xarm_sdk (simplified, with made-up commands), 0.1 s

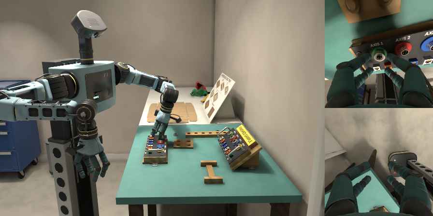R 364 -390 111, 0 0 -100, -99 11 0, 38, tips 18 -27 131, 19 27 131, -19 26 131, -19 -26 131. L 336 160 58, -32 -5 -95, 17 -99 0, 32, tips 19 24 131, 19 -24 131, -19 -21 131, -19 21 131. Base. Camera 951 -1045 561, -42 87 -26, 90 43 -3
right.set_servo_cartesian([364.3, -390.0, 111.3, -180.0, 0.0, -96.3])
right.set_gripper_position(287)
right.move_thumb(18.3, -26.9, 130.7)
right.move_index(18.6, 27.0, 131.1)
right.move_middle(-18.6, 26.3, 130.8)
right.move_ring(-18.6, -26.5, 130.7)
left.set_servo_cartesian([335.5, 160.3, 58.4, -179.9, 18.8, 9.8])
left.set_gripper_position(240)
left.move_thumb(18.9, 24.0, 130.8)
left.move_index(18.6, -23.7, 131.2)
left.move_middle(-18.6, -21.1, 130.5)
left.move_ring(-18.6, 21.4, 130.6)
base.move(0.0, 0.0, 0.0)

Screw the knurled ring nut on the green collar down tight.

right.set_servo_cartesian([364.2, -389.9, 111.3, -179.9, 0.0, -96.3])
right.set_gripper_position(288)
right.move_index(18.6, 27.6, 131.1)
right.move_middle(-18.6, 26.6, 130.8)
right.move_ring(-18.6, -26.3, 130.8)
left.set_servo_cartesian([337.3, 155.2, 61.2, -180.0, 18.8, 30.8])
left.set_gripper_position(235)
left.move_thumb(18.9, 23.2, 130.8)
left.move_index(18.6, -23.3, 131.1)
left.move_middle(-18.6, -22.3, 131.1)
left.move_ring(-18.6, 22.4, 131.3)
base.move(-0.1, 0.0, 0.0)
